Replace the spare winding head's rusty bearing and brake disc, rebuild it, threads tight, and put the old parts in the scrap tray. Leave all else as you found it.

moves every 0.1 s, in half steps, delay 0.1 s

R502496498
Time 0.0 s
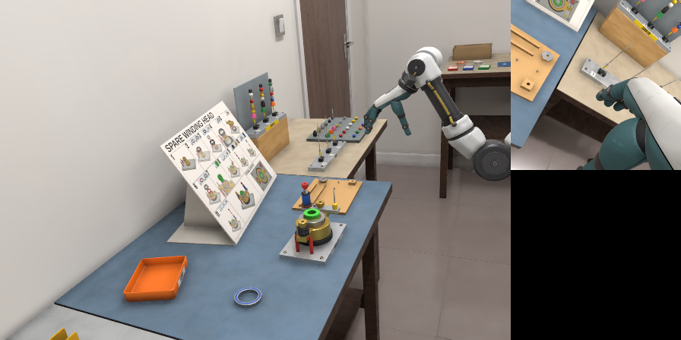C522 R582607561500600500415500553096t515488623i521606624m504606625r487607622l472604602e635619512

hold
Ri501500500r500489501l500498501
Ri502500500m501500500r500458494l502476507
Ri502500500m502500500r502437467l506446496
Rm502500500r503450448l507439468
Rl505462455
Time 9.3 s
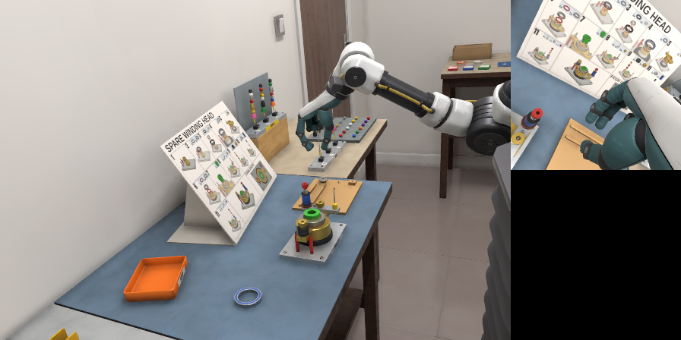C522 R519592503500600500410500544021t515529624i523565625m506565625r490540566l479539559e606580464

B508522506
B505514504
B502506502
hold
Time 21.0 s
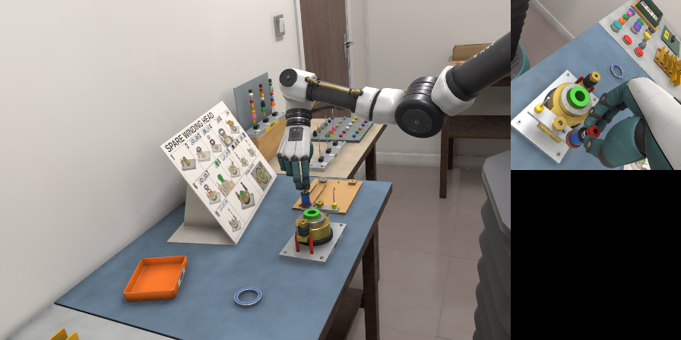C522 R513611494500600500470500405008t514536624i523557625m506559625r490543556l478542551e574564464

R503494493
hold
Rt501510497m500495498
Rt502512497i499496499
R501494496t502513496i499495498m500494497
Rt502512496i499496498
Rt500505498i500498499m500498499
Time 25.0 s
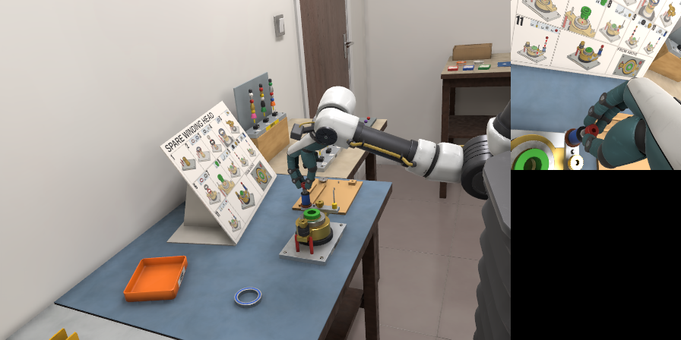C522 R513611493500600500424500565007t516537623i524559625m506558625r490541557l479540552e599589444

R502496498498390500500r500501499l500501499
R502494498498390500500
R502494498498394500500
R500494498498396502500t499509497r499501499l500501499
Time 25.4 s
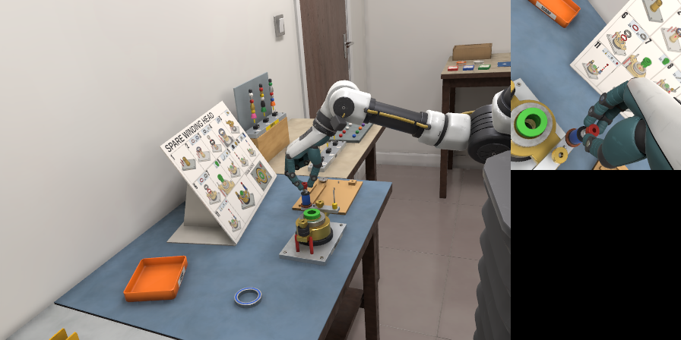C522 R513611494501600501400501494006t516537623i524559625m505558625r490542557l478541551e606579462

R500494498498396502500
R500494498498396500500
R500494498498396500500
R500496498500396500500
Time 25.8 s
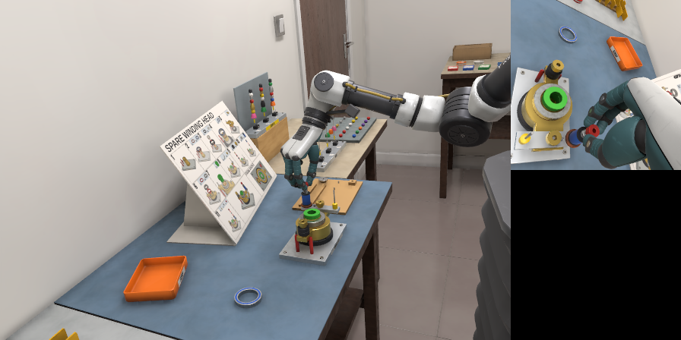C522 R513611494500600500430500429007t515536623i524558625m505558624r490542556l478542551e591571466

R499494496500402502500
R501494494500436500500
R501494496500474500500
Rt500511496m501496498r500501500
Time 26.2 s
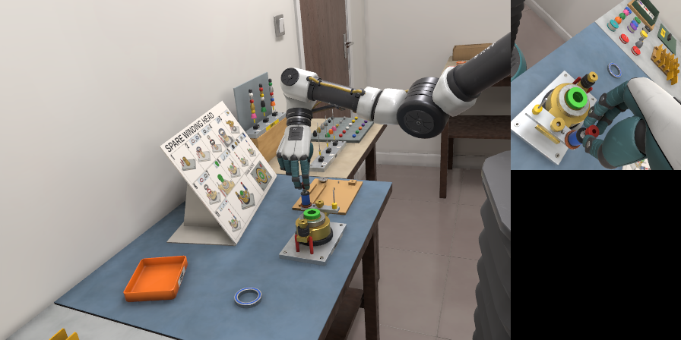C522 R513611494500600499470499405007t515536623i524557625m505557624r490542556l478542551e575564465

hold
Rt499509497i499497498m500497499
R501496496502500500500t500505498i499498499m500498499
R501496496502498500500t501500500i500499500m499499500r500499500
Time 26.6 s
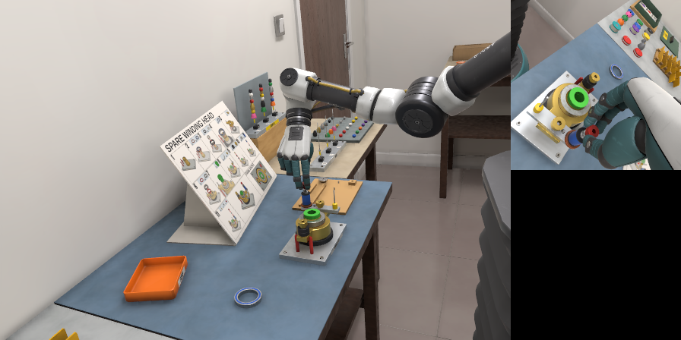C522 R513611494500600500470500405008t515536623i523558625m506558625r490543556l478542551e575564464

Rt500498500i500502500m500502499
R501494496500500500500t500496500i500504500m500504500
R502496498500524500500i500504500m500504500
R502496500500564500500
